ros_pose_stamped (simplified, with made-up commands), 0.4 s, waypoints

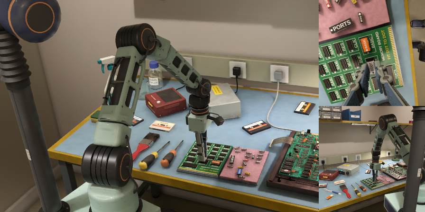R 527 60 871, -1 0 -100, -96 -27 1, 14. Base. Camera -585 -769 1815, 65 60 -46, 63 -77 -10
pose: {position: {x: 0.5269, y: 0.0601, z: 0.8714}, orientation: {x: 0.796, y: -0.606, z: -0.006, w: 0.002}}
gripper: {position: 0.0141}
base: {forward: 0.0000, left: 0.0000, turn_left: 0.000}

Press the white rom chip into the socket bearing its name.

pose: {position: {x: 0.5276, y: 0.0592, z: 0.8653}, orientation: {x: 0.796, y: -0.606, z: -0.006, w: 0.003}}
gripper: {position: 0.0000}
base: {forward: -0.0001, left: 0.0001, turn_left: 0.000}
